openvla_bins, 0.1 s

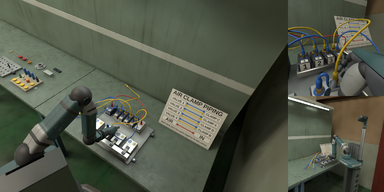R -229 233 1302, -3 5 100, 98 -18 4, 13, tips 18 27 105, 17 67 108, 7 43 75. Base. Camera 1156, 9 -71 -70

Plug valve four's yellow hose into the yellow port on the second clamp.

128 127 123 128 129 129 46 127 128 128 128 128 128 128 128 128 128 128 128
